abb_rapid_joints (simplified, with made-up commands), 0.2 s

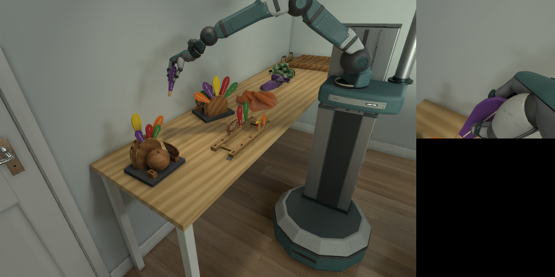R joints 57 42 70 17 45, 504 -628 329, 54 -6 -84, -2 -100 5, 2, tips 16 38 124, 24 54 126, 6 55 125. Torso joints 703. Base. Camera 1251 150 653, -67 -54 -52, -60 80 -7
MoveAbsJ [57.2,42.5,70.1,17.4,44.6], v10, fine, tool0;
g_MoveTo 1.6;
Set_thumb [15.6,38.0,124.4];
Set_index [23.8,54.5,125.9];
Set_middle [6.3,54.7,125.5];
Set_torso [702.5];
Set_base [0.0,0.0,0.0];

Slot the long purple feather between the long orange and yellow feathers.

MoveAbsJ [57.0,42.9,69.5,17.6,44.7], v100, fine, tool0;
g_MoveTo 0.0;
Set_thumb [17.4,47.5,121.3];
Set_index [23.2,49.4,124.2];
Set_middle [6.2,50.9,123.4];
Set_base [21.6,0.0,-0.2];
